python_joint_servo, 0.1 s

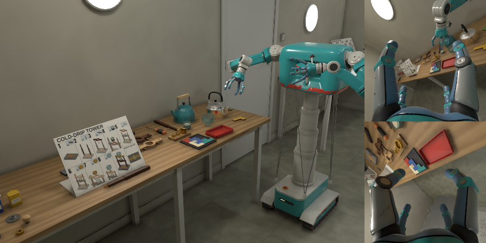R joints 47 59 -35 117 -131 89 137, 524 -298 290, 58 -3 -81, -9 99 -11, 101, tips 0 -58 123, 57 0 123, 0 57 123, -57 0 123. L joints 40 46 -24 132 -115 43 -80, 425 61 446, 43 -89 -13, -90 -43 -1, 126, tips 0 73 123, 73 0 123, 0 -73 123, -73 0 123. Torso joints 502. Base. Camera 2157 953 864, -64 -68 -36, -72 69 -4
right.servo_j([0.826, 1.034, -0.611, 2.050, -2.288, 1.557, 2.386])
right.gripper.move(0.101)
right.move_thumb(0.000, -0.058, 0.123)
right.move_index(0.057, 0.000, 0.123)
right.move_middle(0.000, 0.057, 0.123)
right.move_ring(-0.057, 0.000, 0.123)
left.servo_j([0.704, 0.807, -0.417, 2.305, -2.002, 0.749, -1.388])
left.gripper.move(0.126)
left.move_thumb(0.000, 0.073, 0.123)
left.move_index(0.073, 0.000, 0.123)
left.move_middle(0.000, -0.073, 0.123)
left.move_ring(-0.073, 0.000, 0.123)
torso.move(0.502)
base.move(0.000, 0.000, 0.000)

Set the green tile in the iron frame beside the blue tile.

right.servo_j([0.914, 1.082, -0.565, 2.034, -2.124, 1.648, 2.337])
right.gripper.move(0.102)
right.move_middle(0.000, 0.058, 0.123)
